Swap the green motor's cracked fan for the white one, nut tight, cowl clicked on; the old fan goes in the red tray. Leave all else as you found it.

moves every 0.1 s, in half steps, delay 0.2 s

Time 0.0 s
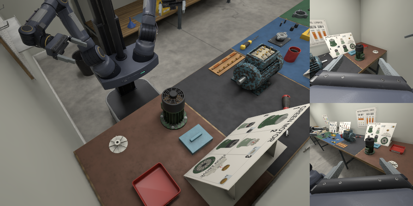C552 R400631423592534482480501402110e352608511 L505626487491517402401510511110e476635612

hold
B504500498
B515501494
B530503488
B545504483
B554504479
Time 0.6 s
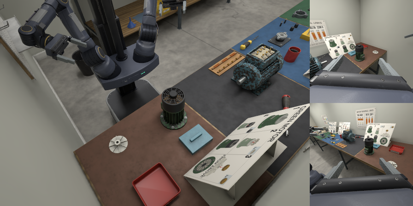C552 R400631421592534480479500402110e353608510 L506625484490517402401510512110e477635610

B559504477
B561504476
B557504477
B548503481
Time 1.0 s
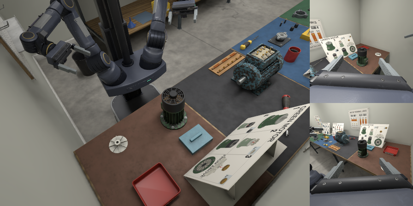C552 R408631403591534475473500404110e365608497 L518625460484517403402510518110e495635589

B536502486
B522501491
hold
hold
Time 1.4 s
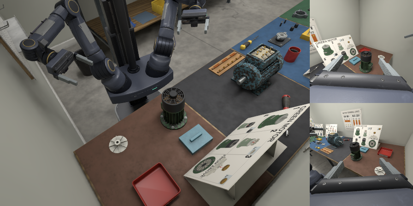C552 R413632387589534470468501405110e377608481 L526626437479517404403509523110e512635566

hold
hold
hold
hold
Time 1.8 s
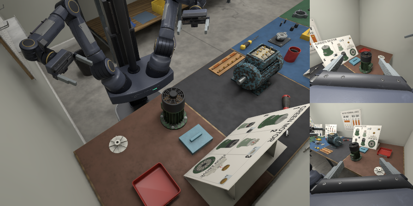C552 R413631388589534470468501405110e377608482 L526626438479517404403510523110e512635566

hold
R517504494503494503465
R540512486505486507500
R565520475508478512500
R583522471510474516500
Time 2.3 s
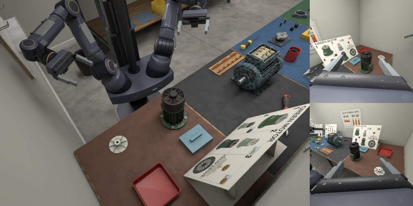C552 R415632387589536473471501404110e376607478 L526626438479517404403510523110e512635566

R594524471510476518500
R603526472511478519500
R604526476509480520500
R603524480505484521500
